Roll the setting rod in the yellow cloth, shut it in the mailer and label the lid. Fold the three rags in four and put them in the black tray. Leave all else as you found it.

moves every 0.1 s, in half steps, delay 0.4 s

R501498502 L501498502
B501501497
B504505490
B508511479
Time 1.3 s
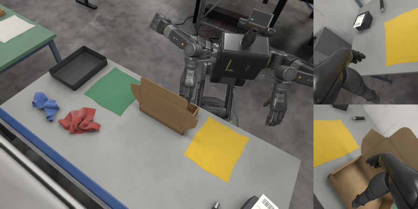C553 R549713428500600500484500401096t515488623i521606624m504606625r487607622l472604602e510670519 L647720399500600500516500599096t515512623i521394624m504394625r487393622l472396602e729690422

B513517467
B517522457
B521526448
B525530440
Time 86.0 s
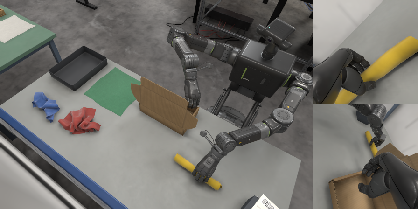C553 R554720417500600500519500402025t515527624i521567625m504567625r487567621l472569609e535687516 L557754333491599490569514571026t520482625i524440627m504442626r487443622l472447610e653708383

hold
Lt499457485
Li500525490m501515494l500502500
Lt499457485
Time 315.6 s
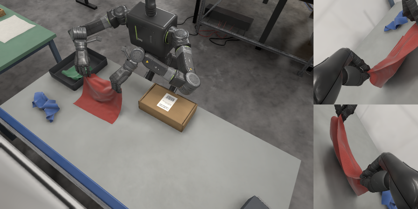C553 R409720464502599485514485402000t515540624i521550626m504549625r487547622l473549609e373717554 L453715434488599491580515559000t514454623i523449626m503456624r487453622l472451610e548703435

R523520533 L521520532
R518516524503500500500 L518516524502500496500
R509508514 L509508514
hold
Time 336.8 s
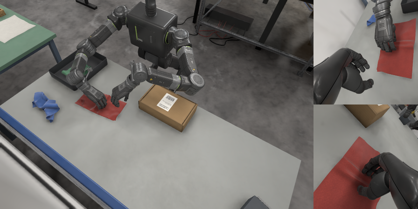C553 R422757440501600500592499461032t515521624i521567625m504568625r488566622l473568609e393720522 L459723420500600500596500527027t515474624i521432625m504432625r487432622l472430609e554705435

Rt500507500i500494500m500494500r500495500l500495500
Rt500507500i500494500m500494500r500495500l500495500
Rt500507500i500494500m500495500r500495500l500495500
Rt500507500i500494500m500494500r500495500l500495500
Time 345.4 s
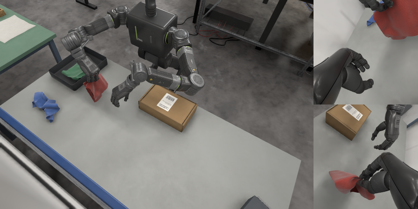C553 R421710449489599508581514442000t514535625i522549625m506552626r488547622l473549609e388695522 L459723420500600500596500527027t515474624i521432625m504432625r487432622l472430609e554705435

hold
R495494512500506500500 L498496504
R488488523500512500500e483494520 L495496507501502502500
R481482537501520502500e473492533 L493494511501504502500
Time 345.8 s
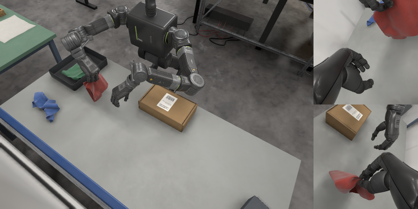C553 R421710449489599508581514442000t514535625i522549625m506552626r488547622l473549609e388695522 L459723420500600500596500527027t515474624i521432625m504432625r487432622l472430609e554705435

R479480544501524502500 L490494513
R476480549500528500500 L490494513498504501500
R476480549500528500500 L490492513498504501500
R476480549501528502500 L490492513500506503500
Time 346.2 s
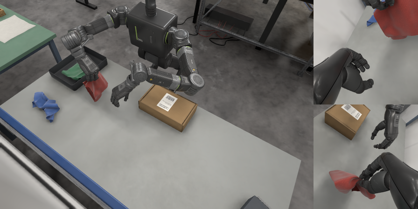C553 R419710450489599509578514439000t514535625i522549625m506552626r488547622l473549609e386695524 L459723420500600500596500527027t515474624i521432625m504432625r487432622l472430609e553705435

R477480548501528502500 L490492513
R476482546503526500500 L492494512500504503500
R476486549503526500500 L490494513498504501500
R477488548503526500500 L490494513498506501500
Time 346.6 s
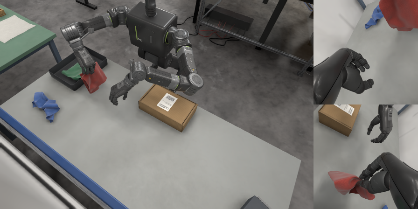C553 R415706460490599511565515426000t514535625i522549625m506552626r488547622l473549609e380694532 L457722423499600500597501524027t515474624i521432625m504432625r487432622l472430609e552705435

R477488548501528502500 L490494513
R476488549500528500500 L492494512501504502500
R476490549500528500500 L492494512501504502500
R476494549503526500500 L492492512500506503500
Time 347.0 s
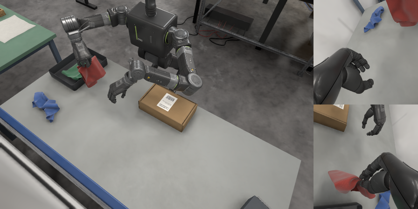C553 R410703469492599514549516415000t513536625i522549625m506552626r488547622l473549609e375693541 L454721425497600500598503521027t515474624i521432625m504432625r487432622l472430609e551705435

R477496548503526500500 L492492512500506503500
R479496549503526500500 L491494511
R476498552503528500500 L492494509500504503500
R474498556503528500500e489496556 L493494511498504501500
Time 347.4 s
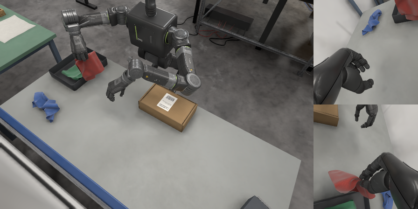C553 R405701479495599515531516406000t513536625i522549625m506552626r488547622l473549609e371693551 L452720427497600500598503518027t515474624i521432625m504432625r487432622l472430609e549705435

R472500557504526499500e490494563 L495494509498506501500
R472500560504526499500e493494563 L495494509
R471500561504528499500e496498561 L495496509501504502500
R472500560503528500500 L495496509501504502500
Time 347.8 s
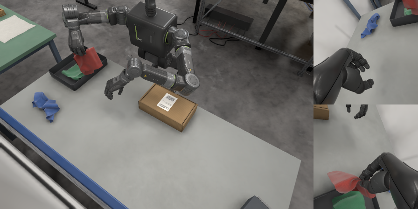C553 R399700489498598518513518402000t513536625i522549625m506552626r488547622l473549609e368693561 L450719429495600500599505514027t515474624i521432625m504432625r487432622l472430609e547705435

R472502560503526500500 L494496508500504503500
R474504559504526499500 L495494509500506503500
R474504556506526500500 L495494509
R477506551506526500500 L493494511500504503500
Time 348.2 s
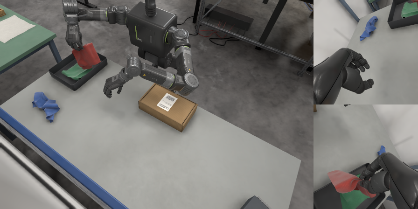C553 R393701501503598520493520402000t513536625i522549625m506552626r488547622l473549609e366692574 L449719431494600500599506511027t515474624i521432625m504432625r487432622l472430609e546705435

R480506545503526500500 L492494512500504503500
R482508538503528500500 L490494513500506503500
R486508533504528499500 L489492515
R489510525504524499500 L487492516500506503500
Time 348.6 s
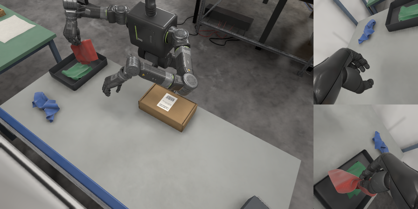C553 R387702514507597522475523406000t513536625i522549625m506552626r488547622l473549609e367693587 L447718433493600500599507508027t515474624i521432625m504432625r487432622l472430609e545705435

R494516518506520498500 L485490520500508503500e486492499
R497536513509514498500 L475486532500514506500
R499552508510510494500 L467480541500518506500
R500554506509506495500 L467482541500516506500
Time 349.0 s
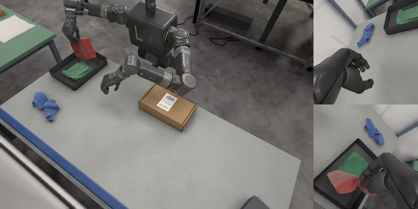C553 R383704522512597522457525413000t512536625i522549625m506553626r488547622l473549609e368693596 L444717435491600500600509504027t515474624i521432625m504432625r487432622l472430609e543705435

R500542503507502496500 L475486532500512506500
R503522500 L489492517
hold
L503496500
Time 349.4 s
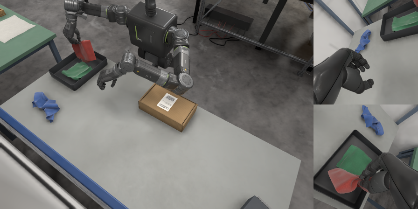C553 R382712525517595526448531420000t512536625i522549625m506553626r488547622l473549609e369694599 L439714441488599501599512495027t515474624i521432625m504432625r487432622l472430609e538704435

hold
hold
R503498500500502500500
R503498500 L503500500
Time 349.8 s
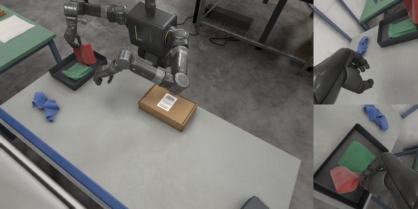C553 R382718525519594529448535422000t512536625i522549625m506553626r488547622l473549609e369695600 L435713446486599501599514490027t515474624i521432625m504432625r487432622l472430609e534704435

L504500499
hold
hold
hold
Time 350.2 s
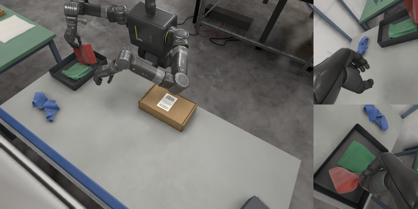C553 R382717525519594529448534422000t512536625i522549625m506553626r488547622l473549609e369695600 L435713446486599501599514490027t515474624i521432625m504432625r487432622l472430609e534704435

hold
hold
hold
hold
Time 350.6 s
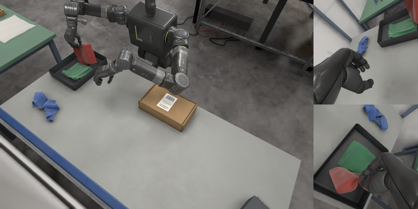C553 R382718525519594529447534422000t512536625i522549625m506553626r488547622l473549609e369695600 L435713445486599501599514490027t515474624i521432625m504432625r487432622l472430609e534704435

hold
hold
hold
R499502496
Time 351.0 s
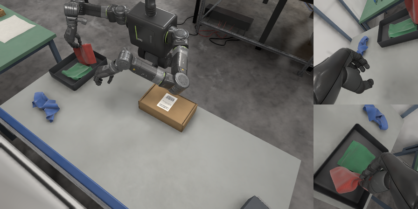C553 R382718525519594529447535422000t512536625i522549625m506553626r488547622l473549609e369695600 L435713445486599501599514490027t515474624i521432625m504432625r487432622l472430609e534704435

R495510488502500499500
R489518481505500496500
R485522473506500495500
R483524470507500496500
R484524472506500498500
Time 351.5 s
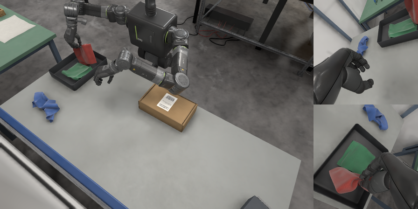C553 R381718525519594529447534422000t512536625i522549625m506553626r488547622l473549609e369695600 L435713445486599501599514490027t515474624i521432625m504432625r487432622l472430609e534704435

R485524473506500498500
R482524473505500496500
R482524473503500497500
R482524473502500499500
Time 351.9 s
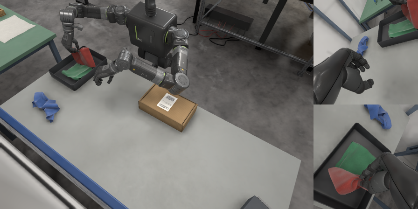C553 R378723519522592533449540424000t512536625i522549625m506553626r488547622l473549609e368698595 L435713445486599501599514490027t515474624i521432625m504432625r487432622l472430609e534704435

R484522472502500499500e498504476
R484522472504500499500
R483522470
R484524472502500499500
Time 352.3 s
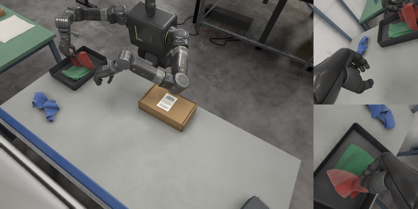C553 R374729513525590536450544425000t512536625i522549625m506553626r488547622l473549609e367700589 L435713445486599501599514490027t515474624i521432625m504432625r487432622l472430609e534704435

R486518478502500499500
R490512485
R496504493
hold
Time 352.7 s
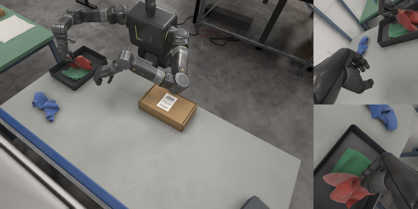C553 R370734507526589538450546426000t512536625i522549625m506552626r488547622l473549609e367702583 L435713445486599501599514490027t515474624i521432625m504432625r487432622l472430609e534704435

hold
hold
hold
R504496499
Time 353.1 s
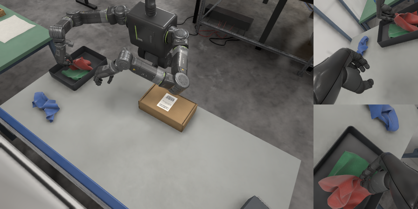C553 R368737504526588539451547427000t512536625i522549625m506552626r488547622l473549609e367703579 L435713445486599501599514490027t515474624i521432625m504432625r487432622l472430609e534704435

hold
hold
R503496500
hold
hold
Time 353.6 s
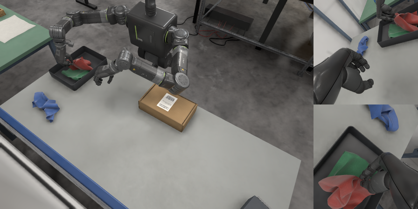C553 R368737504526588539451547427000t512536625i522549625m506552626r488547622l473549609e367703579 L435713445486599501599514490027t515474624i521432625m504432625r487432622l472430609e534704435

R500500497502506499500
R496504495502510499500
R494510492502516499500
R489514491502522499500
R489514491502524499500
R489514491502524499500
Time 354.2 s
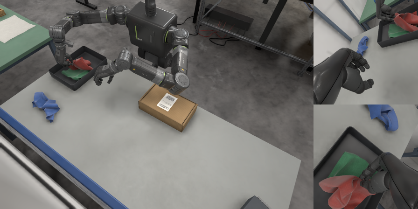C553 R368737504528588539449548428000t512536625i522549625m506552626r488547622l473549609e367703579 L435713445486599501599514490027t515474624i521432625m504432625r487432622l472430609e534704435

R491514492503524500500
R491514492503524500500
R492512494500524500500
R492512494500524500500
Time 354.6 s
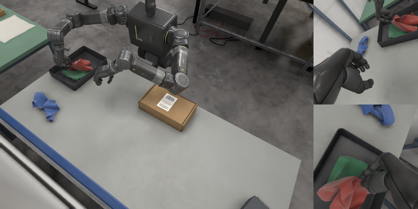C553 R365740502534587535440549437000t512536625i522549625m506553626r488547622l473549609e367704577 L435713445486599501599514490027t515474624i521432625m504432625r487432622l472430609e534704435

R493512495500524500500
R493510495500522500500
R495508497500520500500
R496504498500514500500
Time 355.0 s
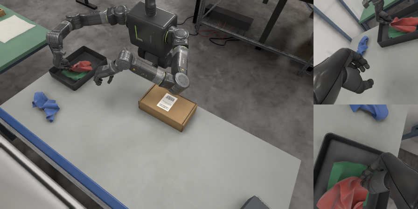C553 R363743500540587529430550449000t512536625i522549625m506553626r488547622l473549609e367705575 L435713445486599501599514490027t515474624i521432625m504432625r487432622l472430609e534704435

R500502500501508502500
hold
hold
hold
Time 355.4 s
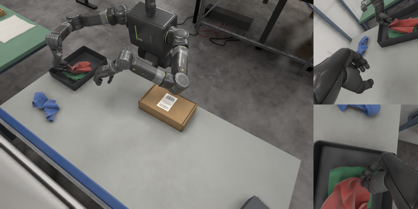C553 R362746498545586523423550460000t512536625i522549625m506553627r488547622l473549609e367707575 L435713445486599501599514490027t515474624i521432625m504432625r487432622l472430609e534704435

hold
hold
hold
hold
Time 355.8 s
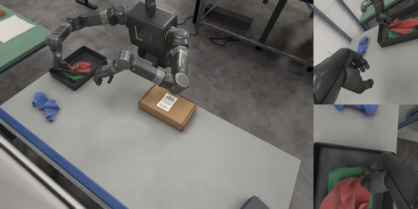C553 R361746498545587522422550462000t512536625i522549625m506553627r488547622l473549609e367707574 L435713445486599501599514490027t515474624i521432625m504432625r487432622l472430609e534704435

hold
L494500515500504500500
L487504532499506498500
L476508552499510496500
L469510565499512496500
L465512571500514497500
L464512572500514497500
L464512569499512496500
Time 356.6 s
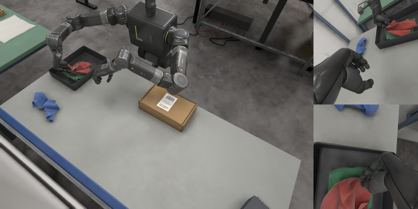C553 R361746498545587523422550462000t512536625i522549625m506553627r488547622l473549609e367707574 L433714448487599502598513488027t515474624i521432625m504432625r487432622l472430609e532704435

L464512569497512497500
L464514569499512498500
L463514568500514497500e446496519
Re498494501 L462514566499514496500
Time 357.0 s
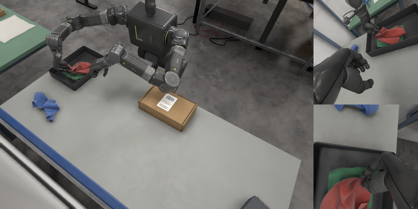C553 R361746498545587523422550462000t512536625i522549625m506553627r488547622l473549609e367707574 L425717464490600503597510477027t515474624i521432625m504432625r487432622l472430609e522704437

L462514566497512497500
L460516567497510497500
L460516567499510498500
L459516566500512497500
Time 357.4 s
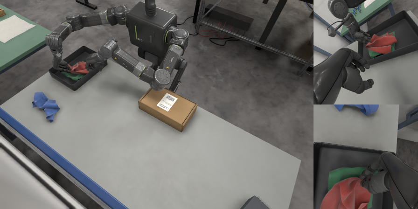C553 R361746498545587523422550462000t512536625i522549625m506553627r488547622l473549609e367707574 L417720478494600502595507468027t515474624i521432625m504432625r487432622l472430609e510704441

L459516566499512496500
L457518564497510497500e448476538
L459518563497510497500e451458536
L467514551499508498500e462456529
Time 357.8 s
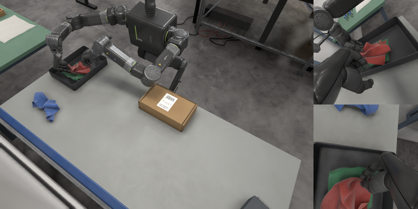C553 R361746498545587523422550462000t512536625i522549625m506553627r488547622l473549609e367706575 L409723490496600501592504462027t515474624i521432625m504432625r487432622l472430609e498703447

L477510538500506500500e471468524
L490502519500504500500e486480514
hold
hold
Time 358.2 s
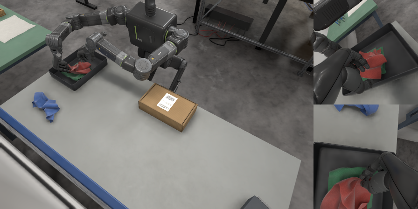C553 R361746498545587523422550462000t512536625i522549625m506553627r488547622l473549609e367706574 L398728505500600500589500454027t515474624i521432625m504432625r487432622l472430609e487699455

hold
Lt508510500
Lt511525500
L503498500t510525501
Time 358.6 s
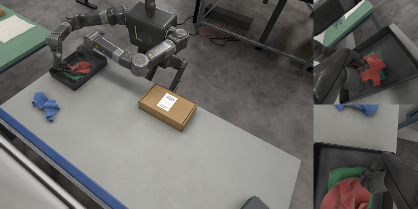C553 R361746498545587523422550462000t512536625i522549625m506553627r488547622l473549609e367706574 L396729509501600500587500451027t515474624i521432625m504432625r487432622l472430609e483694458

Lt509524499
Lt510522496
Lt510522493
Lt511520491
